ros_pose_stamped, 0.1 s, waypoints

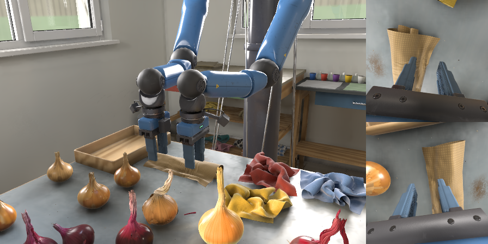R 600 -21 63, -5 0 -100, -100 -8 5, 42. L 587 106 66, -5 -1 -100, 100 6 -5, 41. Base. Camera 1262 589 452, -75 -58 -31, -60 80 -3
right_pose: {position: {x: 0.6005, y: -0.0213, z: 0.0628}, orientation: {x: 0.736, y: -0.677, z: -0.019, w: 0.016}}
right_gripper: {position: 0.0418}
left_pose: {position: {x: 0.5869, y: 0.1060, z: 0.0656}, orientation: {x: -0.684, y: -0.729, z: 0.022, w: 0.012}}
left_gripper: {position: 0.0413}
base: {forward: 0.0000, left: 0.0000, turn_left: 0.000}

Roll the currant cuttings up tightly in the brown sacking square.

right_pose: {position: {x: 0.5919, y: -0.0177, z: 0.0682}, orientation: {x: 0.735, y: -0.677, z: -0.022, w: 0.020}}
right_gripper: {position: 0.0478}
left_pose: {position: {x: 0.5823, y: 0.1258, z: 0.0772}, orientation: {x: -0.690, y: -0.722, z: 0.043, w: -0.020}}
left_gripper: {position: 0.0483}
base: {forward: 0.0000, left: 0.0004, turn_left: 0.000}
